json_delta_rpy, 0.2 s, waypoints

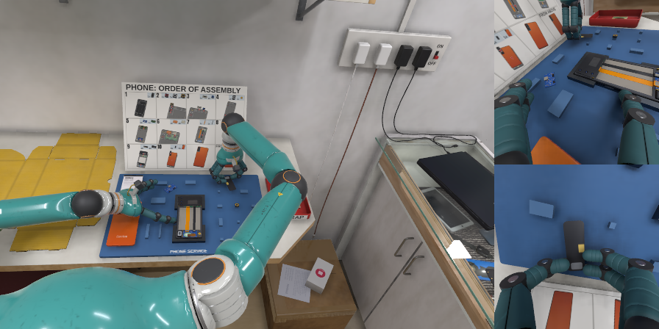R 606 -350 13, -1 1 -100, -18 98 1, 17, tips 0 -18 129, 12 16 131, -12 16 130. L 502 -126 36, 42 -76 -50, -91 -39 -17, 126, tips 0 74 146, 12 -74 147, -12 -74 147. Base. Camera -247 -166 849, 73 -21 -65, -19 -98 11

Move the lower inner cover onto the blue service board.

{"right": {"position": {"x": 0.1, "y": 0.1, "z": -4.0}, "rotation": {"roll": 0.3, "pitch": -0.4, "yaw": 0.0}, "grip": 0.11, "thumb": {"thumb_x": 0.0, "thumb_y": 1.1, "thumb_z": -0.6}, "index": {"index_x": 0.0, "index_y": -0.2, "index_z": 0.5}, "middle": {"middle_x": 0.0, "middle_y": -1.7, "middle_z": -0.9}}, "left": {"position": {"x": 0.4, "y": -4.3, "z": -3.5}, "rotation": {"roll": 0.4, "pitch": -0.7, "yaw": 1.0}, "thumb": {"thumb_x": 0.0, "thumb_y": 0.0, "thumb_z": 0.2}}, "base": {"forward": -0.2, "left": -0.1, "turn_left": 0.0}}
